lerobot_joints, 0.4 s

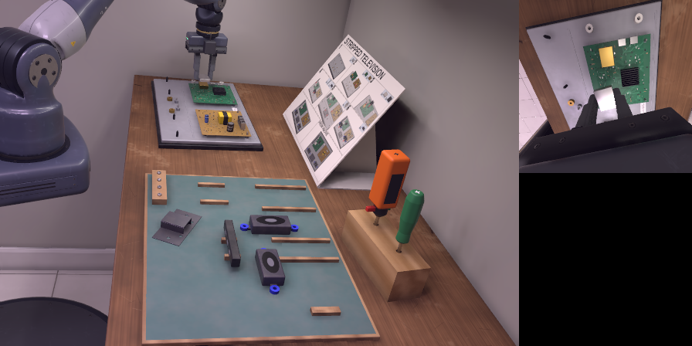R joints -28 62 47 0 71 130, 601 295 92, 0 0 -100, 98 -20 0, 31. Torso joints 523. Base. Camera -112 -1053 635, 51 71 -48, 85 -51 14
{"j1.pos": -28.5, "j2.pos": 62.1, "j3.pos": 46.9, "j4.pos": 0.1, "j5.pos": 71.1, "j6.pos": 130.1, "grip.pos": 28, "t1.pos": 522.6, "forward.pos": 0.0, "left.pos": 0.0, "turn_left.pos": 0.0}

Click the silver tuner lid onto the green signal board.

{"j1.pos": -31.4, "j2.pos": 76.0, "j3.pos": 23.6, "j4.pos": 0.3, "j5.pos": 80.1, "j6.pos": 140.1, "grip.pos": 0, "t1.pos": 522.7, "forward.pos": 0.0, "left.pos": 0.0, "turn_left.pos": 0.0}
